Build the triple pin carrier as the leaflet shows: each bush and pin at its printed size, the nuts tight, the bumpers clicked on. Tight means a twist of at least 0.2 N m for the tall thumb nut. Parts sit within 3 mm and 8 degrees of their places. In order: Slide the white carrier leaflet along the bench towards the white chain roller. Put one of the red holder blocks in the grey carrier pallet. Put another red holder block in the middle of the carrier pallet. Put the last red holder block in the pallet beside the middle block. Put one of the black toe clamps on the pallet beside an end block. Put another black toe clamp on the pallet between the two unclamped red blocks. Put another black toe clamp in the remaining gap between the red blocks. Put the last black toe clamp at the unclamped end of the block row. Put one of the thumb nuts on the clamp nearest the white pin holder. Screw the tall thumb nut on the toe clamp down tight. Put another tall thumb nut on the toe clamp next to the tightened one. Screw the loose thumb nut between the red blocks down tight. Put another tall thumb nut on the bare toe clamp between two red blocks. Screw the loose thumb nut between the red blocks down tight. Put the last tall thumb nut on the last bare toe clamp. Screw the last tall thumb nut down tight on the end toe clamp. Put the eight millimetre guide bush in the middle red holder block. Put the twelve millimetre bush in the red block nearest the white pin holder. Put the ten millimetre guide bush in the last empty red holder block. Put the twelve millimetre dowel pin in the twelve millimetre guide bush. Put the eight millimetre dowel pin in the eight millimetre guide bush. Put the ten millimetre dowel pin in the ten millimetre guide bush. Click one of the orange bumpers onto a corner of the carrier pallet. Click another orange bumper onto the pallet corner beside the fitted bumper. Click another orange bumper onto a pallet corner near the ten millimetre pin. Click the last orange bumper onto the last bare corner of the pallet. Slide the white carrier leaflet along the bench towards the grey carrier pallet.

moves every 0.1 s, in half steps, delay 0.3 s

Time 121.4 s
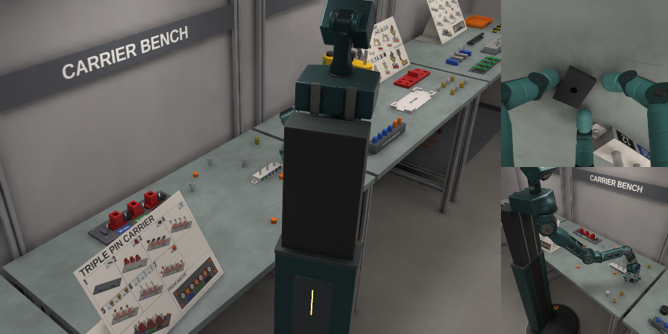C531 R542785738500600500452500412048t500462652i525514652m474515652e548734658

Ri496498500m503498500
Ri496498500m503498500
Ri496498500m503498500
Ri496498500m503498500
Ri496498500m503498500
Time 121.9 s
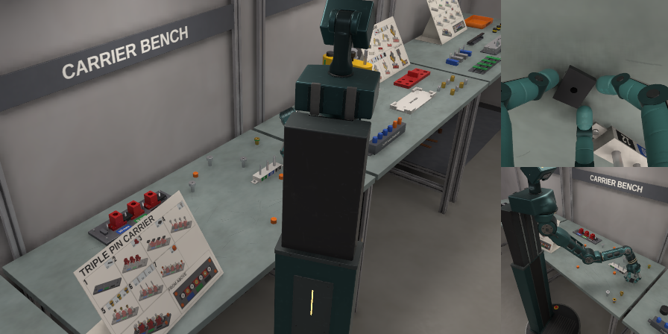C531 R542785738500600500452500412040t500462652i519511652m479512652e548734658

Ri501500500m504498500
Ri501501500
Rm504498500
Rm504498500
Rm504498500
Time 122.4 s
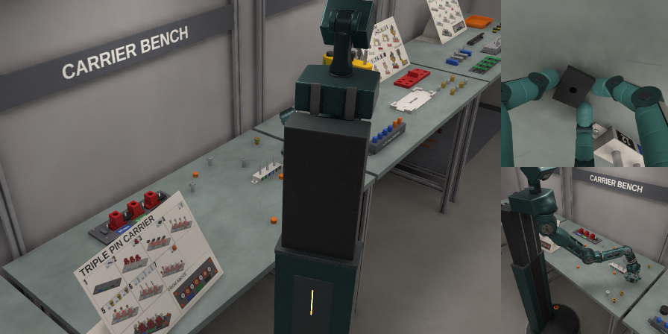C531 R542785738500600500452500412033t500462652i515509652m483510652e548734658

Rm502499500
Rt500501500i498499499
Rm500500499
hold
hold
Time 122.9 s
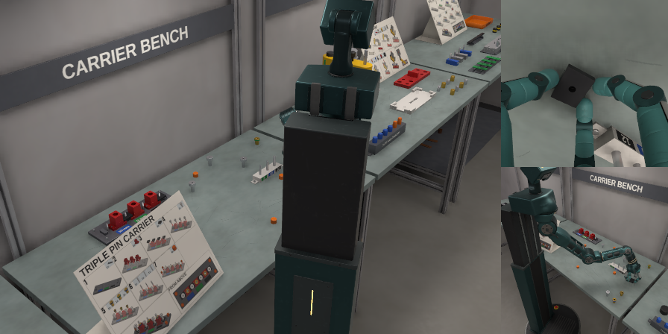C531 R542785738500600500452500412031t500462652i516509652m487507653e548734658

Rt500504499i496497498m504497498
Rt500505499i494497497m506496497
Rt500505499
Rt500505499i497498499
hold
Rt500506499i499499500
R500496500
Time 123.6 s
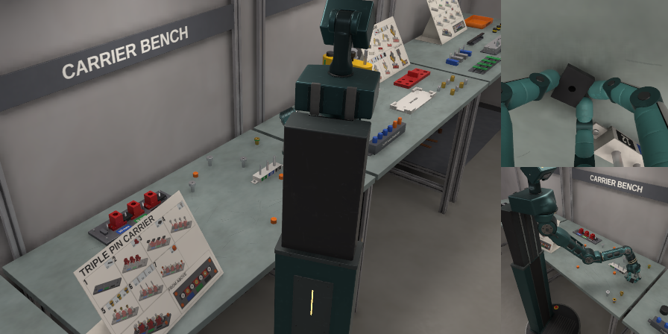C531 R542785738500600500452500412025t500463652i511506650m489506651e548734658

R498480501
R492458501500498500500
R471434498500490500500
R448422492500482500500t500505499i497498499
R417438489500472500500
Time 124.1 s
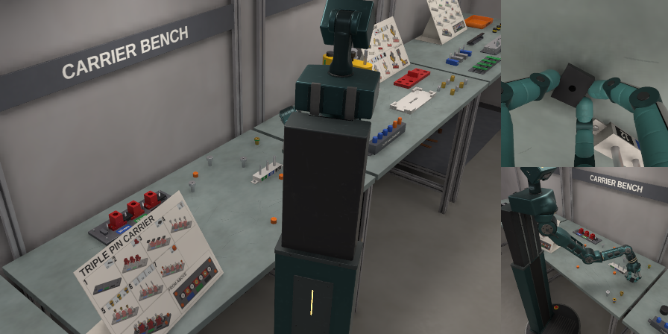C531 R541780738500600500453500412025t500463652i511507651m489506651e548733659

R392464486499462498500
R380486484499458498500
R381496486498460501500
R397498488499464503500
R421500490501472502500
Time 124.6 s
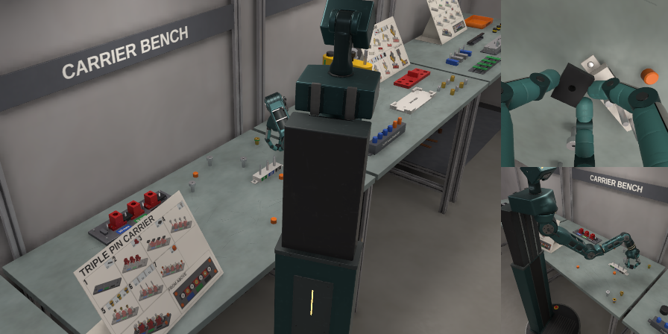C531 R517767735501600500480500402024t500463652i511506651m490506651e537729659

R450500494501484502500
R477502496501492502500
R493500498
hold
hold
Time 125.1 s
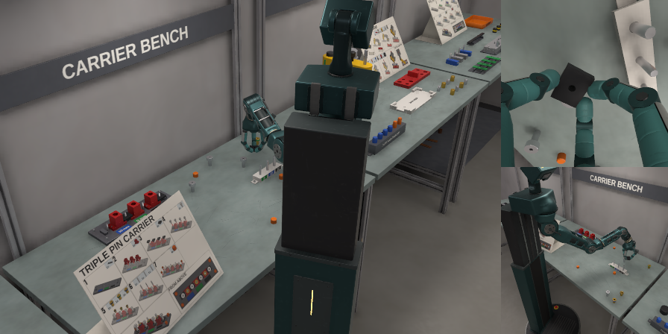C531 R499768733500600500502500400024t500463652i511506651m490506651e529726659

R500500500
hold
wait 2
B501500505
B502500515
B503500526
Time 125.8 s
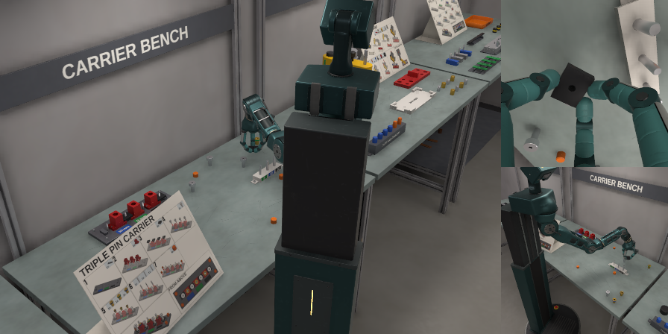C531 R498768733500600500502500400024t500463652i511506651m490506651e529726659

R497500499 B504500536
B505500546
B506500554
R498498501 B507500561
B508501567
